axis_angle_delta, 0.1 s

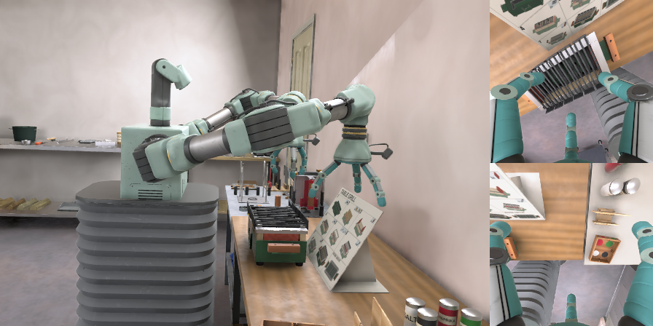R 545 -299 310, 0 0 -100, -50 -87 0, 142, tips 0 -97 137, 84 49 137, -84 48 137. L 465 137 310, 0 0 -100, 0 -100 0, 93, tips 0 55 147, 47 -27 146, -47 -27 146. Base. Camera 205 -1334 517, 7 99 -12, 100 -6 4

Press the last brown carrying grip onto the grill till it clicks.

done
